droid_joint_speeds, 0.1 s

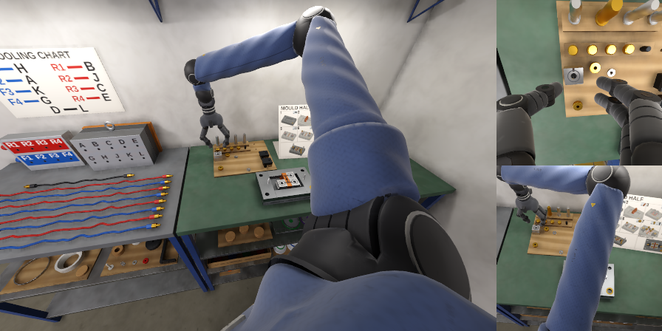R joints -57 134 47 94 -76 20 -101, 786 -469 116, -5 -7 -100, -61 -79 9, 53, tips 0 -39 176, 15 37 178, -15 38 178. Torso joints 664. Base. Head -44 40. Camera 118 -66 609, 55 -52 -65, -69 -72 0

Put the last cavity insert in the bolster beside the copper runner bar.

[0.06, 0.18, -0.43, 0.01, 0.44, 0.11, -0.09, 0.65, 0.000, 0.000, 0.000, 0.000, 0.000, 0.000, 0.000, 0.000, 0.000, 0.004, 0.000, 0.000, 0.00, 0.00, 0.00]
